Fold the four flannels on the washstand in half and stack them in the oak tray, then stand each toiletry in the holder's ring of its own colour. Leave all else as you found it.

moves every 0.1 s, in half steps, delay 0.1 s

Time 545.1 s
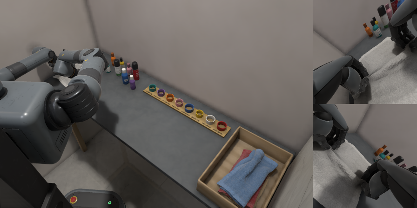C547 R383729518501600502556498583004t517543619i525562624m506565623r486563621e432643448 L352730546502600502431502428003t519457619i525438624m506437623r486438621e307667446

Rt500498501i500497499 Lt499504502r500502500
R498508499t500494502i500499500m500500501r500501500 Lt499507502i500501500m500500501r500498500
Rt500491503i500503501m500502501r500501500 Lt499510503i500500501r500497500
Rt500497501i500501500m500500501r500499500 Lt499510503i500499501r500496500
Rt501505499i500497499m500499499 Lt499509503r500498500
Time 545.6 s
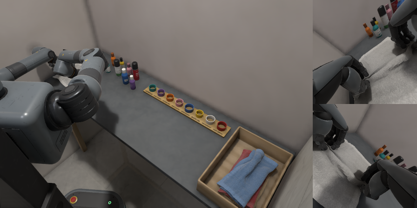C547 R383729518501600502556498583010t517537622i525562624m506565624r486562621e432643448 L352730546502600502431503428011t518465622i525438625m506437624r486438621e307667446

Rt501509497i500495499m500498499 Lt499508502
Rt502518493i499490497m500495498 Lt499501500i500501500r500504500
Rt504528486i499483494m500491497 L496512499t500494499i500504499m500501500r501506500
Rt504527486i499482493m500491497 Lt501489497i499507498m500503499
Rt504524487i499483493m500491497 Lt501488497
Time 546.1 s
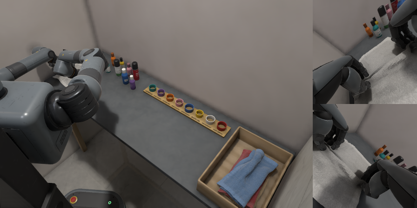C547 R383729518501600502556498583003t517544620i525562624m506564623r486560621e432643448 L352730546501600502431502428009t517463623i525439624m506437624r486441621e307667446

Rt505527484i498480492m500489496r500499500 Lt502482493i499512496m500506498r500502500
Rt505528484i498479492 L496510499t502479490i499516494m500508497
Rt505529483i498478491m500488495r500498500 Lt504470483i498522491m500511496
Rm500488496 Lt505468482i498523490m500511496r500501500
Lt505468482
L496512499t505468481i498524489m500511495r500502500
R498508499t506530483i498477491m500487495r500499500 Lt505468480m500512495
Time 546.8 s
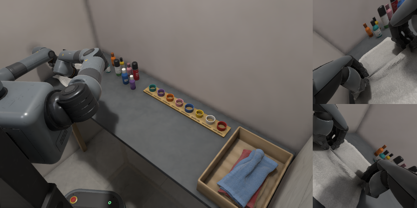C547 R383729518501600502556497583001t517545620i525562624m506563624r486558621e432642448 L352730546502600502431503428001t517457621i525440624m506440624r487444621e307667446

Li498525489r500502500
Ri498477490
Rt506531482i498476490m500486495r500499500
Lt505467480
Rm500486494r500499500 Lm500513495r500501500
Rt506531481i498475489r500499500
Rr500499500 Li498526489
Rm500486494 Lm500513494r500501499
R500508500 L494510498
R500504500 L494506498t506466480i498526488m500513494r500502500
R500500500 L496502499
R500494500t506532481m500486494 L496498499r500501500
